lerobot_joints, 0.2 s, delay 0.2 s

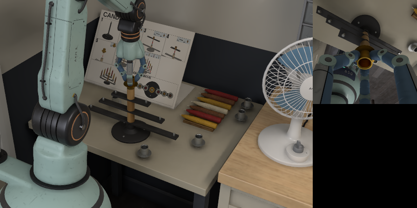R joints -2 -3 122 0 52 94, 340 15 218, 0 0 -100, -3 -100 0, 21, tips 0 -19 146, 16 9 146, -16 9 146. Torso joints 222. Base. Camera -848 -716 1039, 74 39 -55, 48 -88 2
{"j1.pos": -2.4, "j2.pos": -3.5, "j3.pos": 121.8, "j4.pos": -0.4, "j5.pos": 51.6, "j6.pos": 94.4, "grip.pos": 15, "thumb_x.pos": 0.0, "thumb_y.pos": -18.6, "thumb_z.pos": 146.0, "index_x.pos": 15.8, "index_y.pos": 9.2, "index_z.pos": 145.8, "middle_x.pos": -15.9, "middle_y.pos": 8.8, "middle_z.pos": 146.2, "t1.pos": 222.4, "forward.pos": 0.0, "left.pos": 0.0, "turn_left.pos": 0.0}

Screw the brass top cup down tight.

{"j1.pos": -2.3, "j2.pos": -3.6, "j3.pos": 121.7, "j4.pos": -0.5, "j5.pos": 51.6, "j6.pos": 142.8, "grip.pos": 4, "thumb_x.pos": 0.0, "thumb_y.pos": -4.1, "thumb_z.pos": 138.9, "index_x.pos": -4.2, "index_y.pos": 2.3, "index_z.pos": 135.0, "middle_x.pos": 2.3, "middle_y.pos": -2.9, "middle_z.pos": 135.3, "t1.pos": 222.4, "forward.pos": 0.0, "left.pos": 0.0, "turn_left.pos": 0.0}
